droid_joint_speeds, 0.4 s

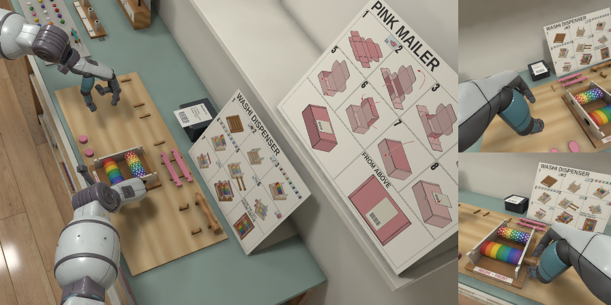R joints 87 48 -90 114 30 -51 91, 683 -56 53, 1 37 -93, 100 -1 0, 10, tips 22 38 153, 24 80 155, 9 56 79. L joints 64 57 -45 112 51 -62 54, 721 238 152, 1 -31 -95, -100 -3 0, 29, tips 22 -24 154, 22 -92 155, 9 -54 92. Torso joints 476. Base. Camera 403 -839 1388, 39 48 -79, 88 -45 16

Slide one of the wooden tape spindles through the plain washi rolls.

[-0.01, -0.07, 0.00, -0.02, -0.02, -0.05, 0.03, 1.00, 0.000, 0.000, 0.000, 0.000, 0.000, 0.000, 0.000, 0.000, 0.000, 0.00, 0.00, 0.00, 0.00, 0.00, 0.00, 0.00, 0.76, 0.000, 0.000, 0.000, 0.000, 0.000, 0.000, 0.000, 0.000, 0.000, 0.001, 0.000, 0.000, 0.000]
